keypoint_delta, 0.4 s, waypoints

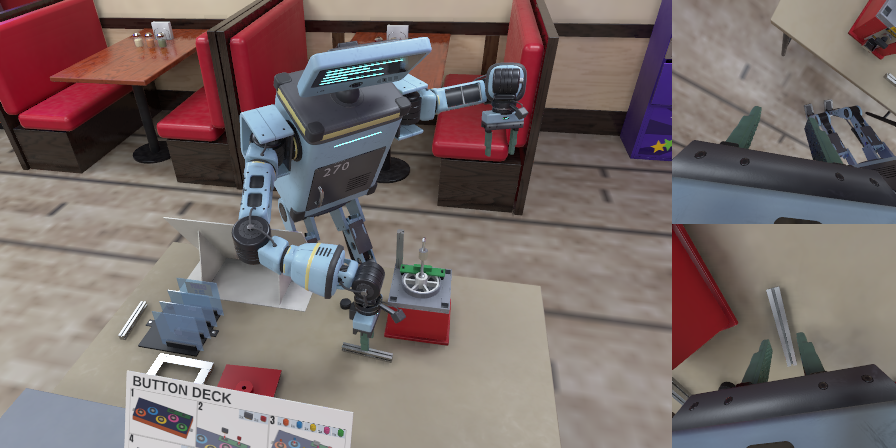R 35 1015 887, -2 100 0, -32 0 -95, 35. L 463 729 1363, 1 99 -17, -100 0 -10, 62. Base. Camera 1074, -3 58 81, 100 5 0

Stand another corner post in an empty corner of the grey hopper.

R497494502501499500500499500 L500502499502499497492501501 B500500500
